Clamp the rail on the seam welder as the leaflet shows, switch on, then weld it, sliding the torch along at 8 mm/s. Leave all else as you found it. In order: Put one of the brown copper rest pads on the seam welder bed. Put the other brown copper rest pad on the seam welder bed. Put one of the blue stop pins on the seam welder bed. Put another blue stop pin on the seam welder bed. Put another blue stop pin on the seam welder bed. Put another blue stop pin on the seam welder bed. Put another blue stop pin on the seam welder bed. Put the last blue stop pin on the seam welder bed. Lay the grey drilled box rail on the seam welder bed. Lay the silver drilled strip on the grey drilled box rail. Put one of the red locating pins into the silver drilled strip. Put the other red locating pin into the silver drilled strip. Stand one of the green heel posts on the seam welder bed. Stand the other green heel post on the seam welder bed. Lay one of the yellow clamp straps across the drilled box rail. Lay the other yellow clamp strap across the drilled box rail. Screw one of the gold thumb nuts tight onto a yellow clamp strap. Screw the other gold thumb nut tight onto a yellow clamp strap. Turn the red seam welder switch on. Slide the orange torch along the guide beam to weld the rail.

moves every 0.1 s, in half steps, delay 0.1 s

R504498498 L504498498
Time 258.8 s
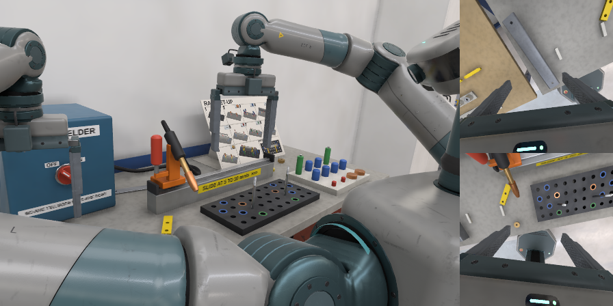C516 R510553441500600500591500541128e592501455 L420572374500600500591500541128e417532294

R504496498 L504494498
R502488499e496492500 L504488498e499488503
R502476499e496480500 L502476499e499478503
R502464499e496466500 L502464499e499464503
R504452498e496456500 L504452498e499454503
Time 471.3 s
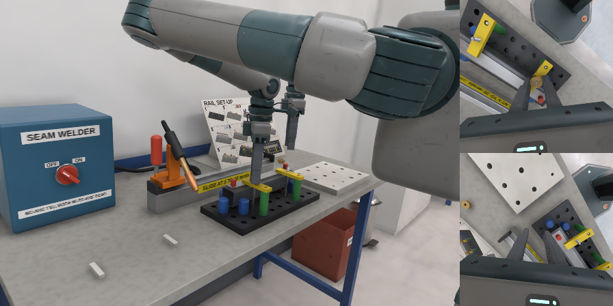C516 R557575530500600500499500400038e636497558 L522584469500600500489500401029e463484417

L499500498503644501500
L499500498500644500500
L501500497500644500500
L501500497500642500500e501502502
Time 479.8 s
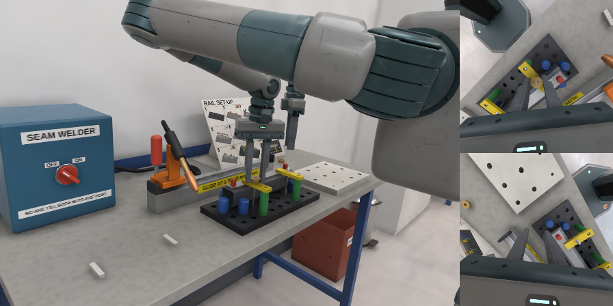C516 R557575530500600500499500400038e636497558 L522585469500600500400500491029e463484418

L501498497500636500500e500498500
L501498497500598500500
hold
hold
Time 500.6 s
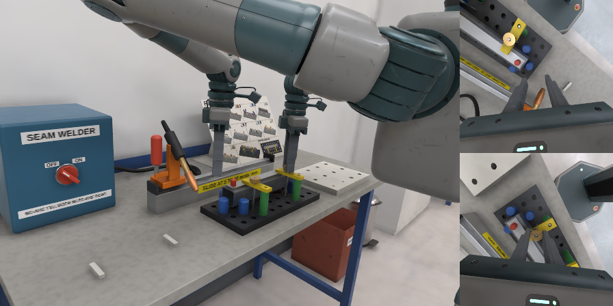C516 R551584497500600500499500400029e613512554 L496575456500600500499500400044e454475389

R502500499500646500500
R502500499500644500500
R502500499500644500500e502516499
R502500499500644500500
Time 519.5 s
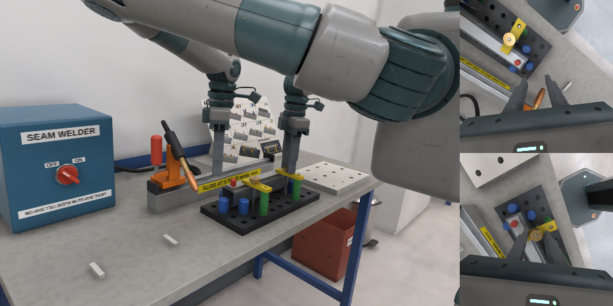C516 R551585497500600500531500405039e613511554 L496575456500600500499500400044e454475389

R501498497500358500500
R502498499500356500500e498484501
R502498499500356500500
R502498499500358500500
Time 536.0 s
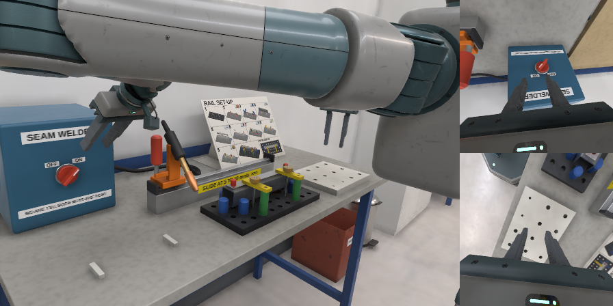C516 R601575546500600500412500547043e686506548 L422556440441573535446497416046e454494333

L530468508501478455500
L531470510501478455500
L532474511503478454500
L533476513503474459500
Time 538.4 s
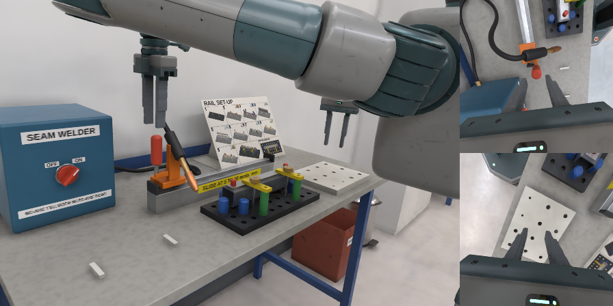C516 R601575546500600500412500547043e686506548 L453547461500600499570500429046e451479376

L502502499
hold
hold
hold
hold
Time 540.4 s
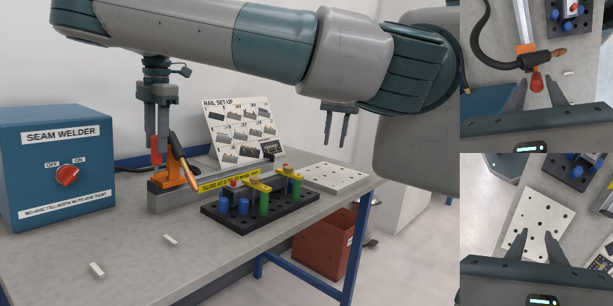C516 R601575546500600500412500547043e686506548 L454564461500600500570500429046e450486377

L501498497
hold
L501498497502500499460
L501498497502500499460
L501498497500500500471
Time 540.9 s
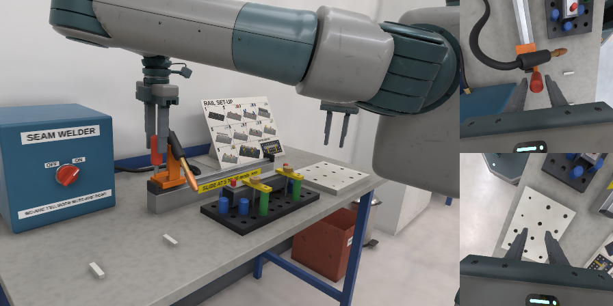C516 R601575546500600500412500547043e686506548 L454564461500600500570500429029e450486377

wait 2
L502498499
L503498501
L505498502
L506498504
L507498506
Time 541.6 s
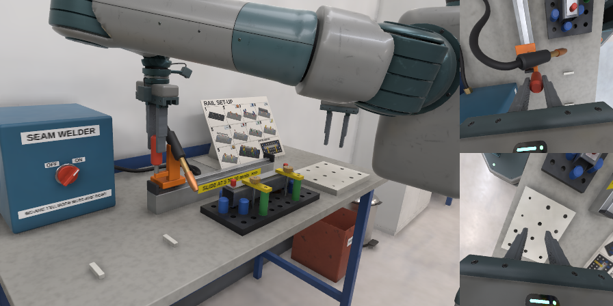C516 R601575546500600500412500547043e686506548 L454564461500600500570500429030e450486377

L509498505
L509498505
L509498505
L510498506
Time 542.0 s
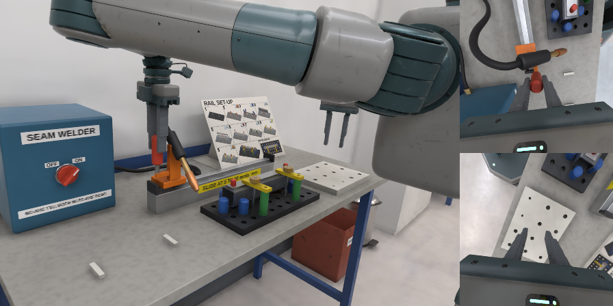C516 R601575546500600500412500547043e686506548 L455564462500600500570500429030e450486377

hold
L509498505
L507498506
L509498505
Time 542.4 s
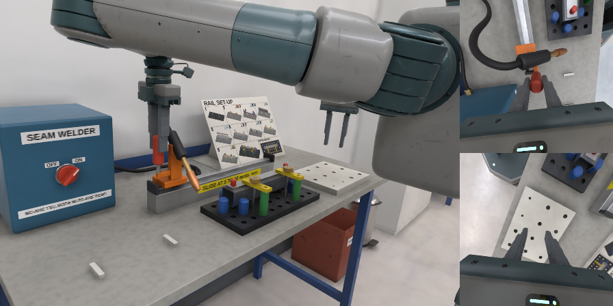C516 R601575546500600500412500547043e686506548 L455564463500600500570500429030e450486378

L510498506
hold
L510498506
hold
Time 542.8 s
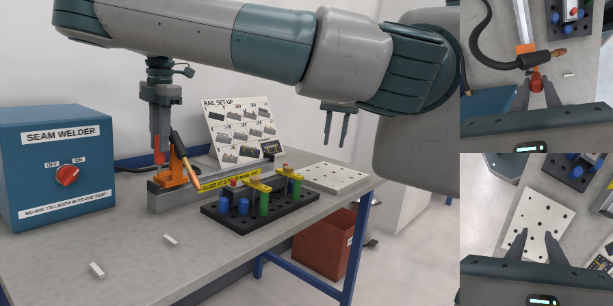C516 R601575546500600500412500547043e686506548 L456564463500600500570500429030e450486379

L509498505
L507498506
L510498506
hold
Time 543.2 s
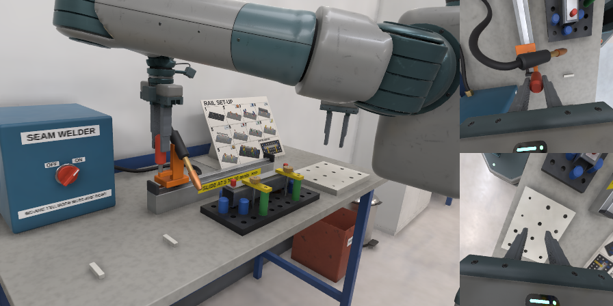C516 R601575546500600500412500547043e686506548 L457564464500600500570500429030e450486379

L510498506
hold
L510498506
hold
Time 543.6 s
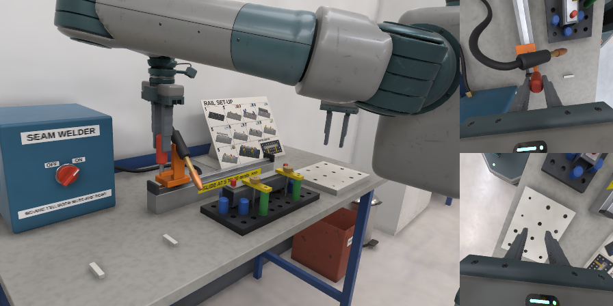C516 R601575546500600500412500547043e686506548 L457564464500600500570500429030e450486380

L510498506
hold
L510498506
hold
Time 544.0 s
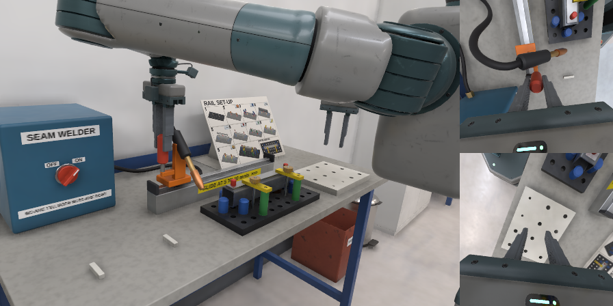C516 R601574546500600500412500547043e686506548 L458564465500600500570500429030e450486381

L509498505
L507498506
L509498505
L510498506
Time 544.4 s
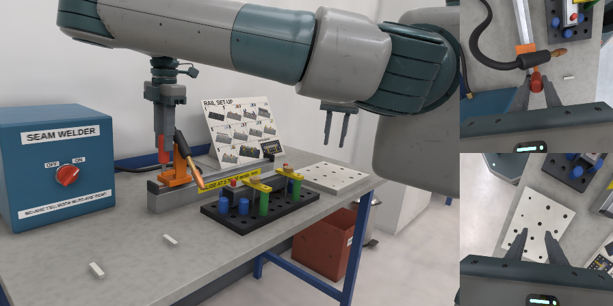C516 R601575546500600500412500547043e686506548 L458564466500600500570500429030e450486381

hold
L510498506
hold
L509498505
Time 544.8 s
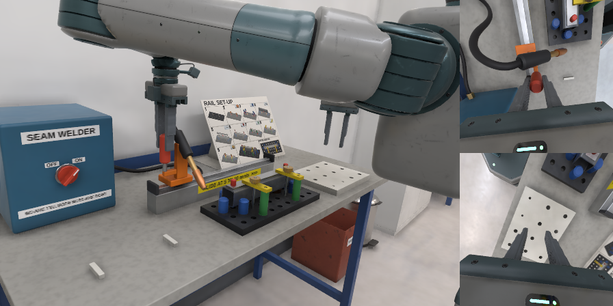C516 R601575546500600500412500547043e686506548 L459564466500600500570500429030e450486382

L507498506
L509498505
L510498506
hold
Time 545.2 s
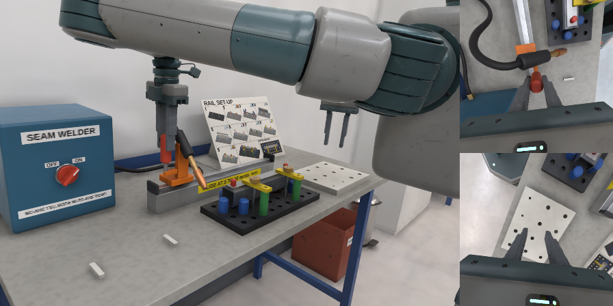C516 R601574546500600500412500547043e686506548 L460564467500600500570500429030e450486383

L510498506
hold
L509498505
L509498505
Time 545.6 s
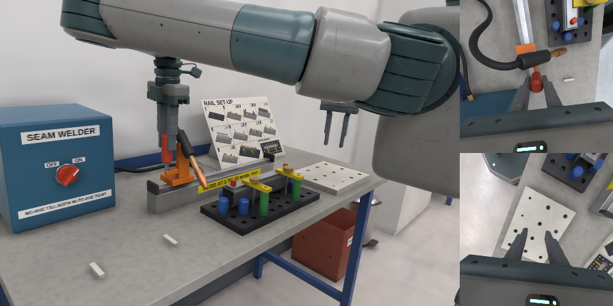C516 R601575546500600500412500547043e686506548 L460564467500600500570500429030e451486383

L510498506
hold
L510498506
hold
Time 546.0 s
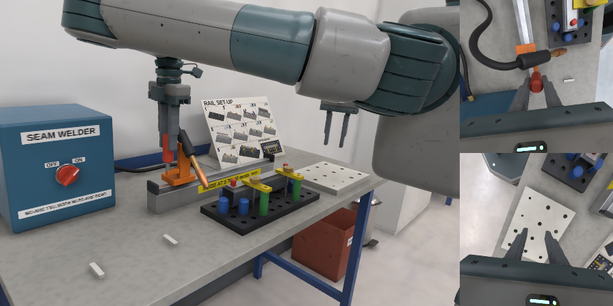C516 R601574546500600500412500547043e686506548 L461564468500600500570500429030e451486384

L509498505
L507498506
L509498505
L509498505
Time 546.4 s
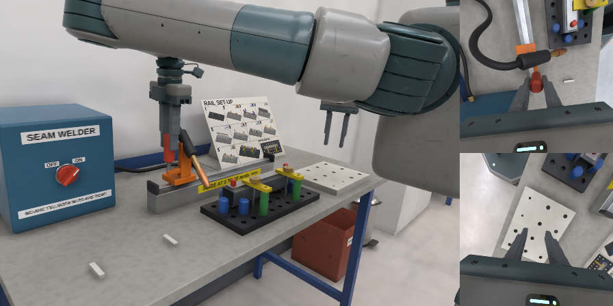C516 R601575546500600500412500547043e686506548 L461564469500600500570500429030e451486385

L509498505
L509498505
L509498505
L510498506
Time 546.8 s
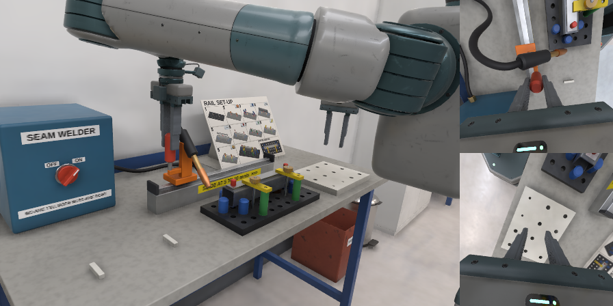C516 R601575546500600500412500547043e686506548 L462564469500600500570500429030e451486385

hold
L510498506
hold
L510498506
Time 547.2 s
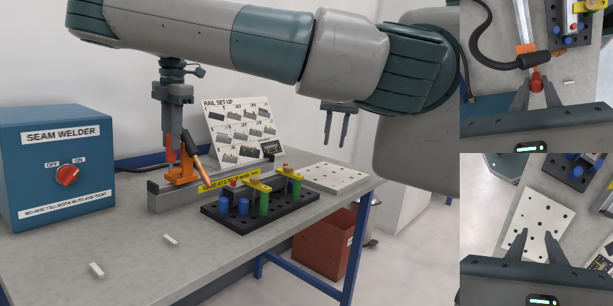C516 R601574546500600500412500547043e686506548 L463564470500600500570500429030e451486386

hold
hold
hold
hold
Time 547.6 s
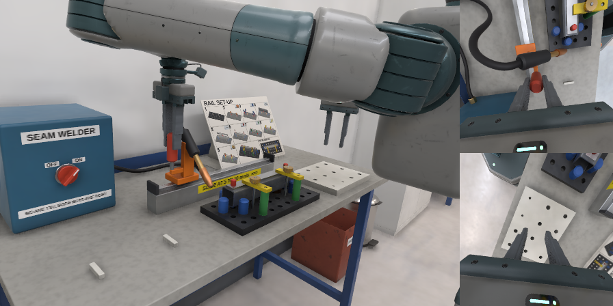C516 R601575546500600500412500547043e686506548 L463564470500600500570500429030e451486387

hold
L505498502
L506498504
L507498506
L510498506
L510498506
L510498506
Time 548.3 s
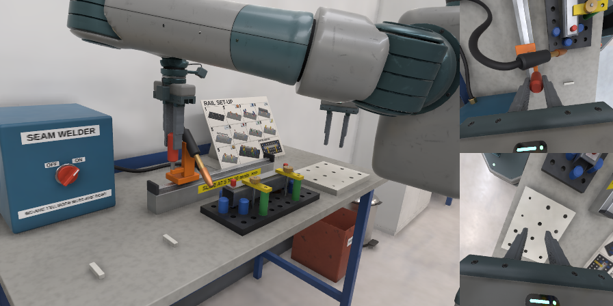C516 R601574546500600500412500547043e686506548 L464564471500600500570500429030e451486387

hold
L509498505
L507498506
L509498505e503494512
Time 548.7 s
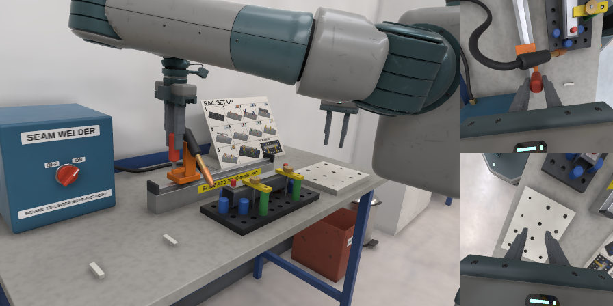C516 R601575546500600500412500547043e686506548 L464564472500600500570500429030e451486388

L507498506
L509498505
L509498505
L509498505
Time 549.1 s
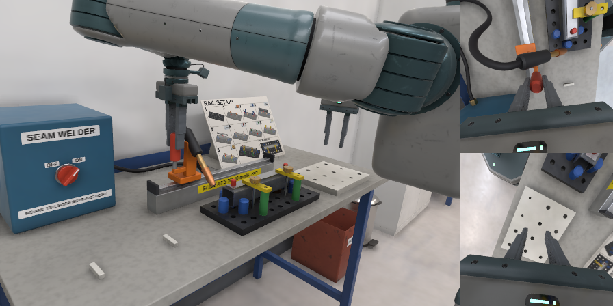C516 R601574546500600500412500547043e686506548 L465564472500600500570500429030e452485389

L509498505
L509498505
L509498505
L509498505
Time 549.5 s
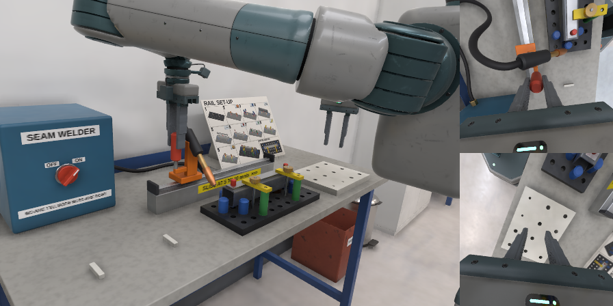C516 R601575546500600500412500547043e686506548 L466564473500600500570500429030e452485389

L509498505
L509498505
L509498505
L509498505
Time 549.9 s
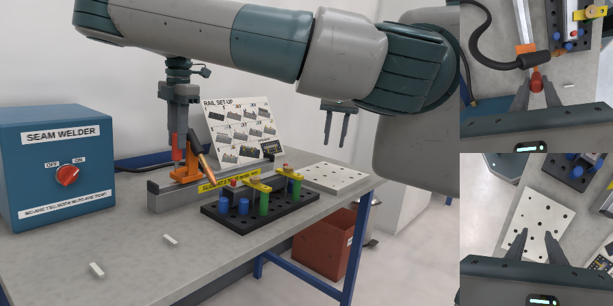C516 R601575546500600500412500547043e686506548 L466564473500600500570500429030e452485390

L509498505
L509498505
L509498505
L509498505
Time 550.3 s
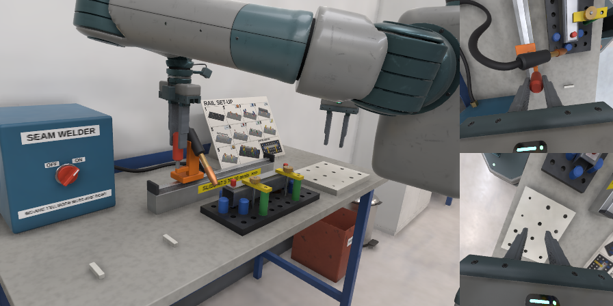C516 R601575546500600500412500547043e686506548 L467564474500600500570500429030e452485391

L509498505
L509498505
L509498505
L509498505
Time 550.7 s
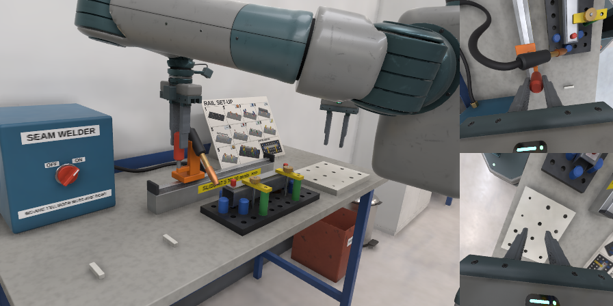C516 R601575546500600500412500547043e686506548 L467564474500600500570500429030e452485392

L509498505
L509498505
L507498506
L507498506
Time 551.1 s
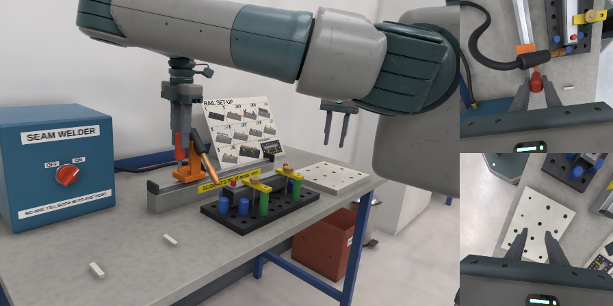C516 R601575546500600500412500547043e686506548 L468564475500600500570500429030e453485392

L507498506
L509498505
L509498505
L509498505
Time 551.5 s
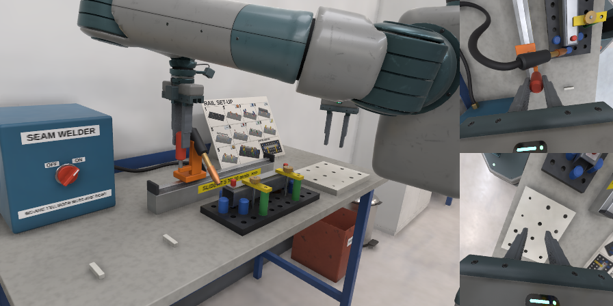C516 R601575546500600500412500547043e686506548 L469564476500600500570500429030e453485393

L509498505
L509498505
L509498505
L509498505
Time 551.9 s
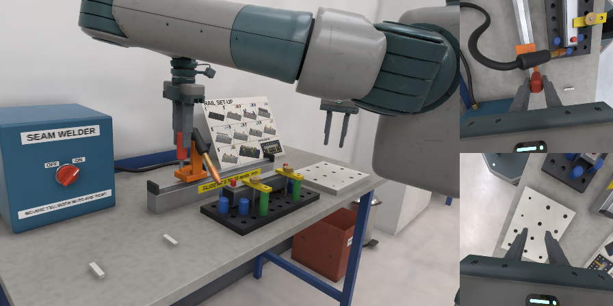C516 R601575546500600500412500547043e686506548 L469564476500600500570500429030e453485393

L509498505
L509498505
L509498505
L509498505
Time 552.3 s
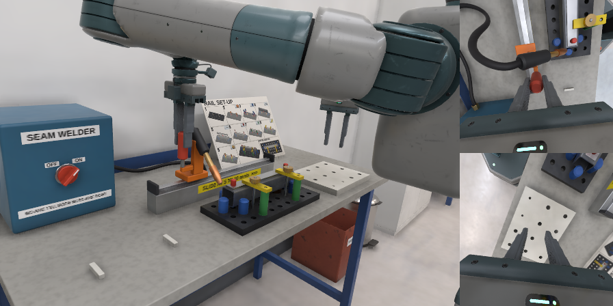C516 R601575546500600500412500547043e686506548 L470564477500600500570500429030e453485394

L507498506
L507498506
L507498506
L507498506
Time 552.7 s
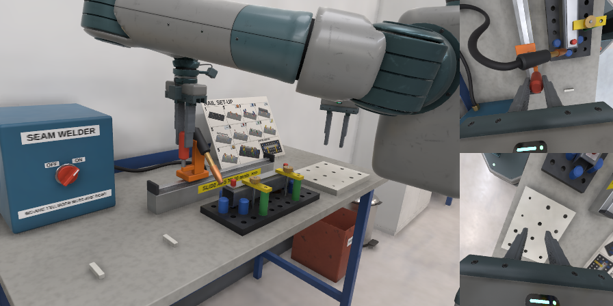C516 R601575546500600500412500547043e686506548 L470564477500600500570500429030e453485395

L509498505
L509498505
L509498505
L509498505
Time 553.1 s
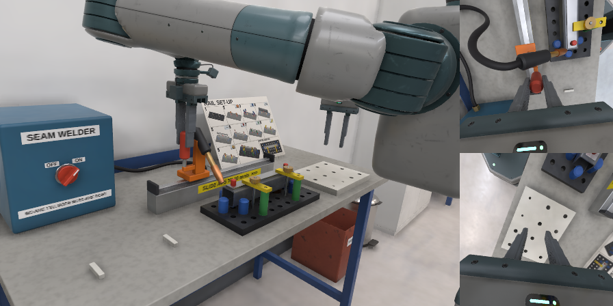C516 R601575546500600500412500547043e686506548 L471564478500600500570500429030e453485396

L509498505
L509498505
L509498505
L509498505
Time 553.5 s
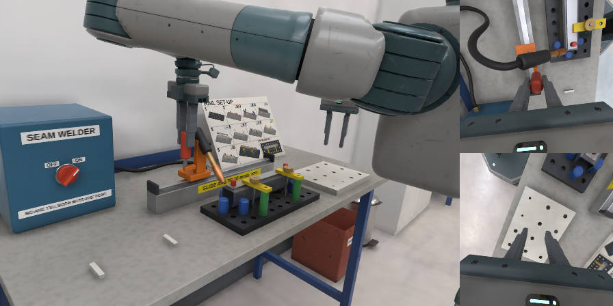C516 R601575546500600500412500547043e686506548 L472564479500600500570500429030e454485396

L509498505
L510498506
hold
L509498505
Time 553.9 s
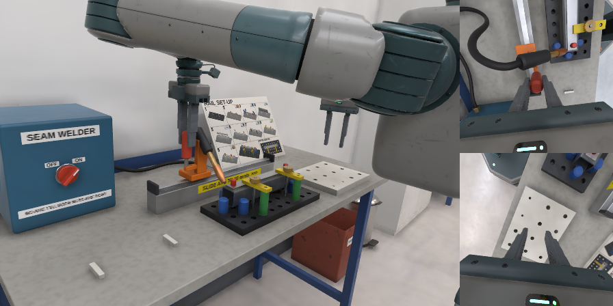C516 R601575546500600500412500547043e686506548 L472564479500600500570500429030e454485397

hold
L506498504
hold
hold
